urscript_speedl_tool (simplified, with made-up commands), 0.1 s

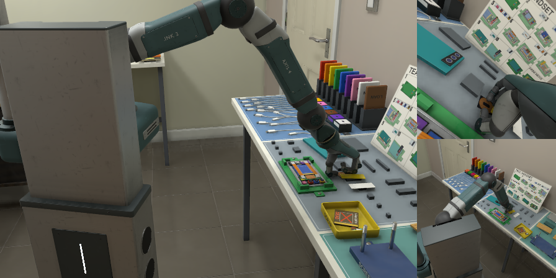R 376 578 1069, -1 100 4, 100 0 9, 10, tips 17 29 105, 18 64 105, 6 44 70. Base. Camera 573, -1 38 92, 100 3 0

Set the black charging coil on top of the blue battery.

speedl(in_tool([0.000, 0.000, 0.000, 0.00, 0.00, 0.00]), a=5)
rq_move(242)
set_thumb([0.000, 0.009, -0.002])
set_index([0.000, 0.000, 0.000])
set_middle([0.000, 0.000, 0.000])
set_base([0.000, 0.000, 0.00])
